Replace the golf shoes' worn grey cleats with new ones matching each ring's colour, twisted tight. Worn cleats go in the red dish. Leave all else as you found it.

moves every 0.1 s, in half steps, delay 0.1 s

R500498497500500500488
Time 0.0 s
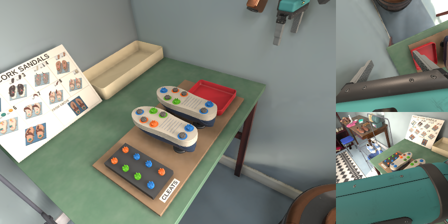C543 R592593427500600500426500432110

R492498493500510500500
R482498487500526500480
R464498475500540500500
R450500466500548500488
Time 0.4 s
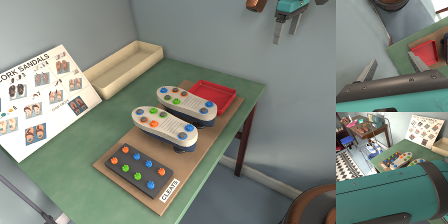C543 R590593426500600500421500439086

R435502457500550500500
R425504454500550500488
R419504449500550500500
R418506448501550502488
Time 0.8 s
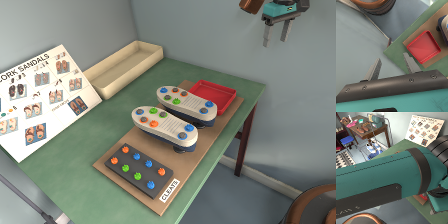C543 R579594419500600500407500464062

R418506448501550502500
R418508448501550502488
R418510448500550500500
R418512448498550501494
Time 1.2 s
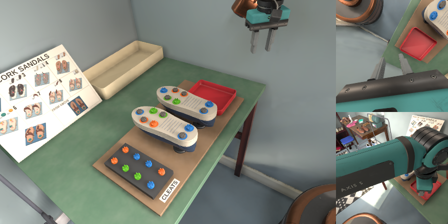C543 R565595410500600501400500493038

R418512448498550501500
R418512448498550501500
R419514447500548500500
R419516447500548500500
